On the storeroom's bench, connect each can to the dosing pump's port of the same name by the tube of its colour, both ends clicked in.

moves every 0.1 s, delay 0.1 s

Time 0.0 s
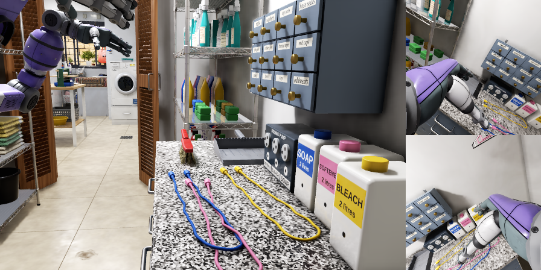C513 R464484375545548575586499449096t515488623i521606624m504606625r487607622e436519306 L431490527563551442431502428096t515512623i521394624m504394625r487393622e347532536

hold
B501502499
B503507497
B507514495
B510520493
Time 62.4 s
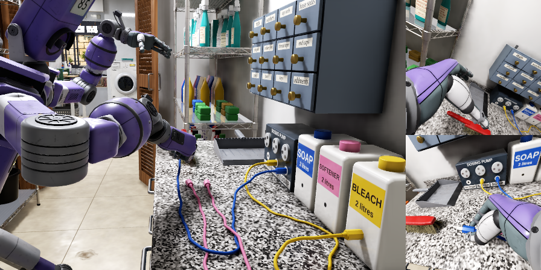C513 R491567476493570571599511499006t515530624i516557625m506544568r490540559e448535369 L460490574552551432419502441096t515512623i521394624m504394625r487393622e378532598

R525500482505516507500
R524501482505515507500m500500497r500501498
R524501482504516507500
R524501482504516507500
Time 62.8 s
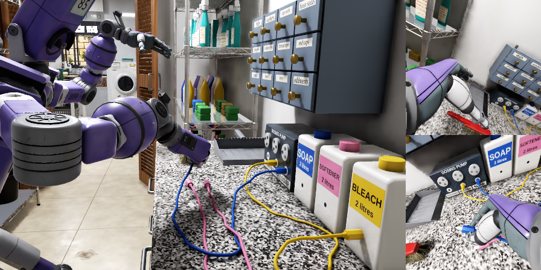C513 R502567468503564577595523477006t515530624i516557625m506544564r490542557e446534368 L460490574552551432420502441096t515512623i521394624m504394625r487393622e378532598

R523501484505515507500m500501499r500501499
R523501483504516507500e502497501
R524501483504516507500
R524500483505516506500
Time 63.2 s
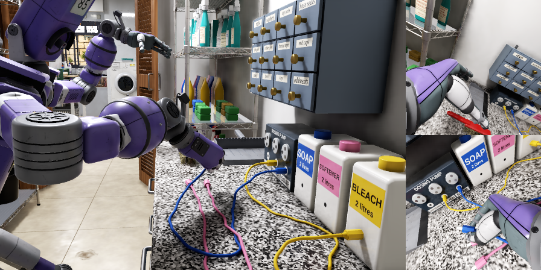C513 R513567460515559579583535457007t515530624i516557625m506545563r490543556e446533368 L460490574552551432420502441096t515512623i521394624m504394625r487393622e378532598

R523501483504516507500
R523501483504515507500
R524500483505515507500
R524500483505516507500
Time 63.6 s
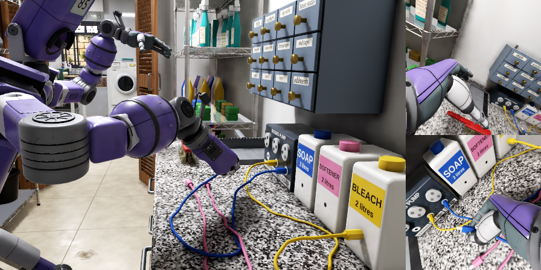C513 R524567453528556578567547443007t515530624i516557625m506545563r490543555e448534369 L460490574552551432420502441096t515512623i521394624m504394625r487393622e378532598

R524500483504516507500
R524501483504516507500
R524500483504516507500
R523500484504516507500
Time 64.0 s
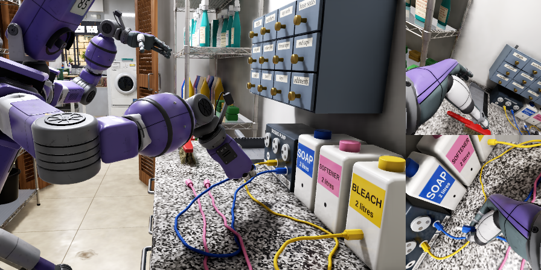C513 R535567445540554574546557433007t515530624i516557625m506545563r490543555e452535372 L460490574552551432420502441096t515512623i521394624m504394625r487393622e378532598

R524501484505516506500
R524504486505516506500e512498512
R524507488504515507500e514498515
R522511493504514506500e514504517
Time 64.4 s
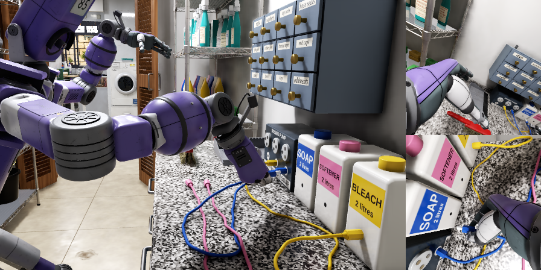C513 R547569437552554566521567429007t515530624i516557625m506545563r490543555e458535379 L460490574552551432420502441096t515512623i521394624m504394625r487393622e378532598

R518514497503512505500t502514496i502487495
R512512499502508503500t503517495i503484494
R507508500501505502500t502513496i502489496
R503505500
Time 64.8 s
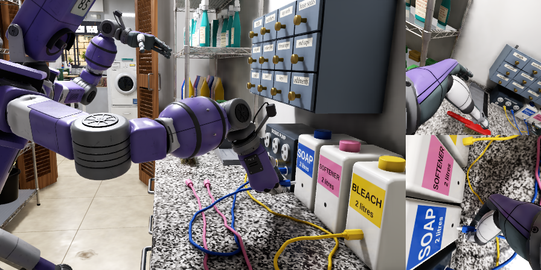C513 R553573436557555561508570430007t516530624i516557625m506545563r490543555e461537383 L460490574552551432420502441096t515512623i521394624m504394625r487393622e378532598

hold
R500500500500500500500
R500500500
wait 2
R505500500500499503500
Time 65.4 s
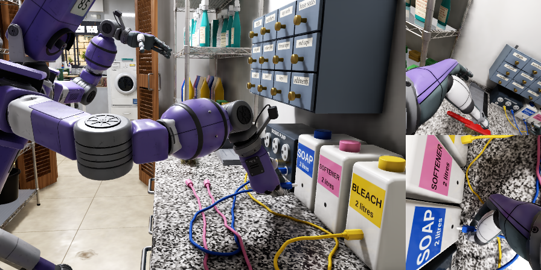C513 R553574436558555561507571430007t516530624i516558625m506545563r490543555e462537385 L460490574552551432420502441096t515512623i521394624m504394625r487393622e378532598

R508499500500499506500
R508499501500499504500
R507499501
R506500501
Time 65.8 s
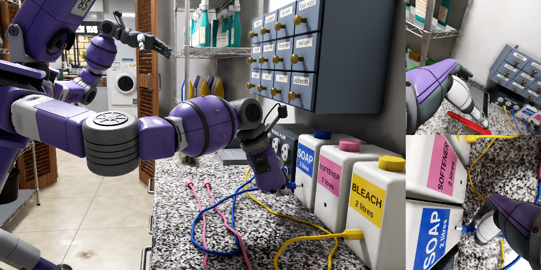C513 R556574437554558561504571430007t516530624i516558625m506545563r490543555e465537388 L460490574552551432420502441096t515512623i521394624m504394625r487393622e378532598

R506500501
R507500501
R507499502
R507499502500500500500t504515496i503485494
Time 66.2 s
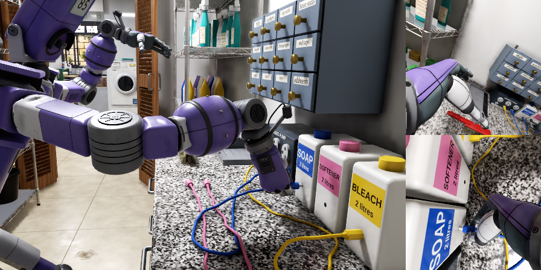C513 R559574437554558561504571429006t514531624i516558625m506545563r490543555e466537391 L460490574552551432419502441096t515512623i521394624m504394625r487393622e378532598

R507499502t505517495i503481493
R506499502t506519494i504479491
Rt506522493i504477490
Rt505524491i502473487
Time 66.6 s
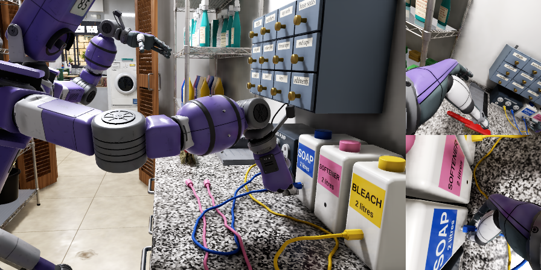C513 R560574437553559561503571429005t514532624i522557626m506545563r490543555e467536392 L460490574552551432420502441096t515512623i521394624m504394625r487393622e378532598

R503498502t506525490i499472486
Ri502473486
Rt509525490i504473487
hold
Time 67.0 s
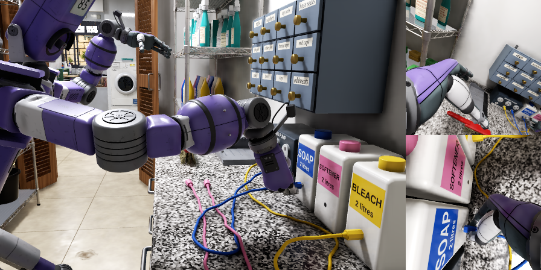C513 R560574437553558561504571429005t513532624i517558625m506545563r490543555e467536393 L460490574552551432420502441096t515512623i521394624m504394625r487393622e378532598

Rt507521493i504478491
R500501502500501501500t502508498i502491497
R498501502500503501500t499500500i501500500
R491501502500505502500t500499500i501501500
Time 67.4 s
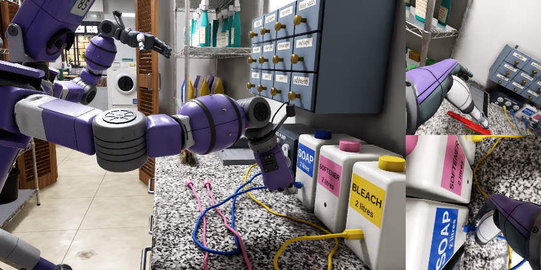C513 R560574438554558561503571429006t514531624i516558626m506545563r490543555e467536393 L460490574552551432420502441096t515512623i521394624m504394625r487393622e378532598

R483501501499506503500t499499500i500501500
R486500500499505503500t499498499i500501499
Rt500495500i500505500m500500501r500500501
Rt501497500i499506500m500499505r500499505
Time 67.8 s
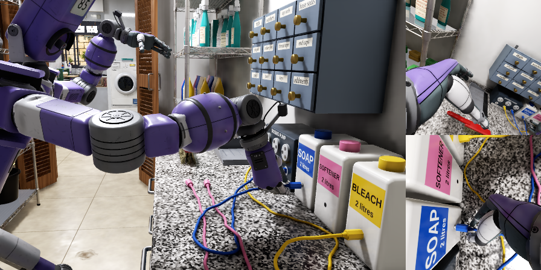C513 R555574438556561556495570429009t513529624i516560625m506545563r490543555e466536391 L460490574552551432420502441096t515512623i521394624m504394625r487393622e378532598

R500500500i499505500m500499504
Rm500499507r500499505
Rt501502501i499497500m500500508r500498507
R499501501t501504501i500496500
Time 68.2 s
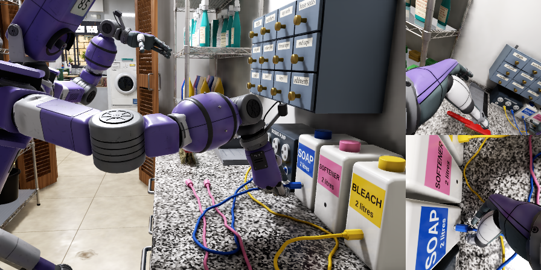C513 R555574438556561556495570429014t514526624i516566625m507543570r490541561e466536391 L460490574552551432420502441096t515512623i521394624m504394625r487393622e378532598

R499502502t501504500i500495500
Rt501505500i501495500
R501500501t500505500i500495500
Rt500504500i500495500
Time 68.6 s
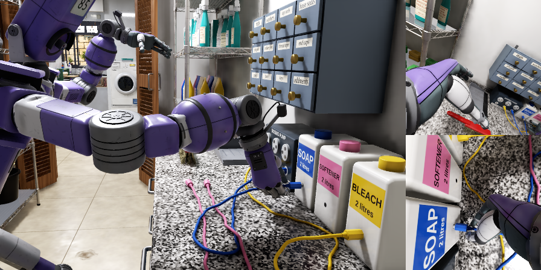C513 R555574438556561556495570429006t515532624i516560626m507544575r490540566e466536391 L460490574552551432420502441096t515512623i521394624m504394625r487393622e378532598

R501500500t500505500i500495500
R501500500t500505500i501494500
Rt500505500i501494500
Rt501504499i501495499
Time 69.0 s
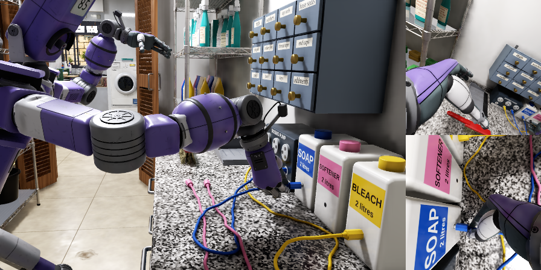C513 R555574438556561556495570429000t515536625i516556626m507544575r490540566e467536391 L460490574552551432420502441096t515512623i521394624m504394625r487393622e378532598

Rt501513496i502486495m500500497r500501498
R501500501500501501500t502521493i503479492r500500497
R504498500500502502500t503526490i505476489m500500497
R506497500500503502500m500500497r500500497
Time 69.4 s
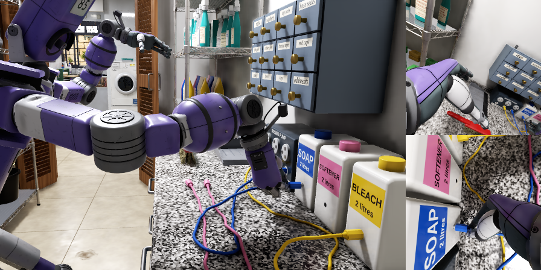C513 R555574438556562555493570429000t515536625i518552626m507544572r490540564e467536392 L460490574552551432420502441096t515512623i521394624m504394625r487393622e378532598

R509497500500502501500m500500497r500500497
R510498501m500500497
R511497502m500500497r500501497
R512497503
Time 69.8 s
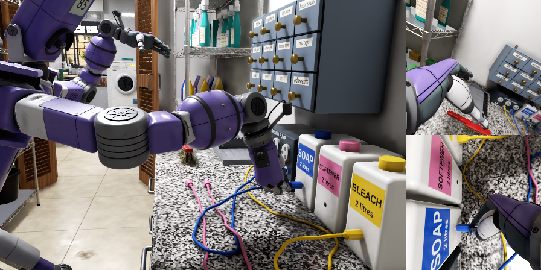C513 R557574438555563554490569429000t512540624i516555626m507544568r490540561e468536394 L459490574552551432419502441096t515512623i521394624m504394625r487393622e378532598

R512498504t506521492m500500497r500501497
R513498504
Rm500500497r500501498
hold
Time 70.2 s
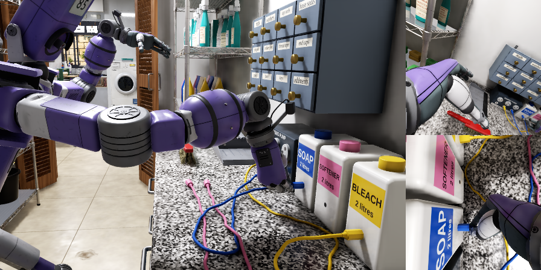C513 R558574438555564554490569429000t511542623i516557627m507544565r490541558e469535396 L459490574552551432420502441096t515512623i521394624m504394625r487393622e378532598

hold
Rm500501499r500501499
hold
R506498501
R502499500
R500500499501498497500
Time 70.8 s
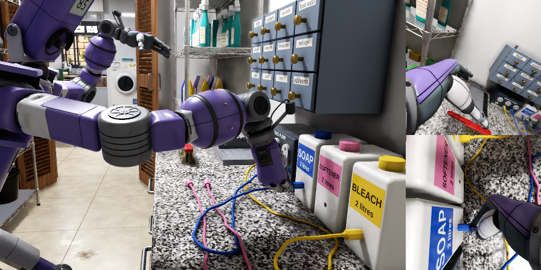C513 R558573438555564554490569429000t511542623i516557627m507545563r490543556e469535396 L459490574552551432420502441096t515512623i521394624m504394625r487393622e378532598

R499501498501497496500
R499500498
R499500498500499498500
hold
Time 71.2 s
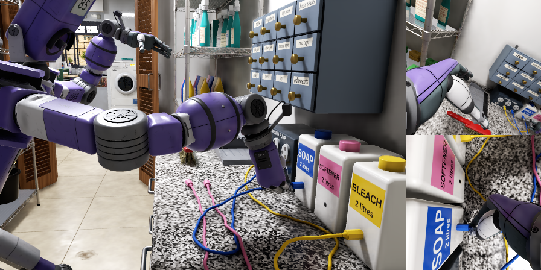C513 R558574438556561556494570429000t512541624i516555627m507545563r490543556e468536393 L460490574552551432420502441096t515512623i521394624m504394625r487393622e378532598

hold
R500499499i505474489
R501499499t504512495i503483493m500499502r500499502
R501499498t503493500i500504499m500498507r500498506
R500498498t503479500i499520499m500500508r500498506
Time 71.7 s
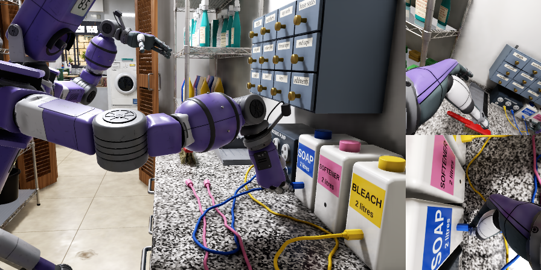C513 R558574438556561556495570429000t512540624i516555627m507545563r490543556e467536393 L460490574552551432420502441096t515512623i521394624m504394625r487393622e378532598

R497496495500499500500t503476500i499523499m500500508r500499506
R492495492499496499500t501480500i499519499r500499505
R486492488497493497500t500492500i500507500m500500503
R481490487496490496500t500499500i500501500
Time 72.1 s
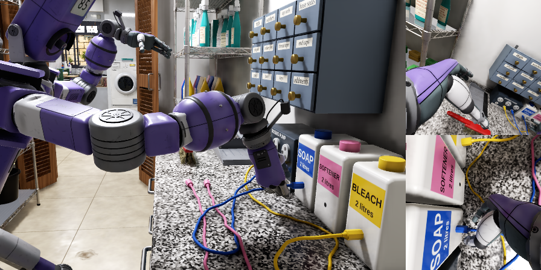C513 R556572436555561557498570428029t515517624i515577625m507544573r490540564e466536390 L460490574552551432419502441096t515512623i521394624m504394625r487393622e378532598

R479490491495486495500i500499500
R480493498495484494500
R482495504495484493500
R484497507495484493500
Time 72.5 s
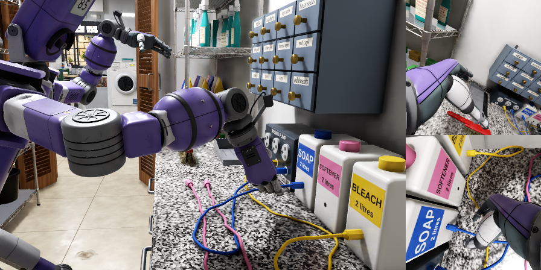C513 R547568433549561563517564425030t515516624i515578625m507544574r490540566e459534379 L460490574552551432419502441096t515512623i521394624m504394625r487393622e378532598

R485497509494483493500
R486498511494483494500
R486498511494484494500
R485498511495484493500
